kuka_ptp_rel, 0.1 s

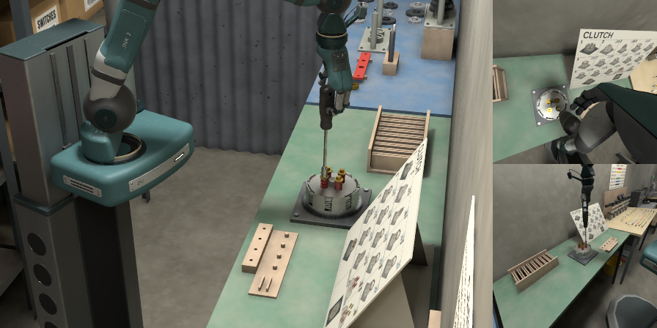R joints -33 15 93 72 67, 436 289 303, -50 34 -80, 66 -45 -60, 54, tips 15 12 124, 24 81 126, 6 81 126. Torso joints 663. Base. Camera 1182 -1097 1041, -50 71 -50, 83 56 -2

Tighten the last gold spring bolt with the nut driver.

PTP_REL {A1 -0.34, A2 1.22, A3 -1.81, A4 0.41, A5 -11.90}
GRIP(54.6)
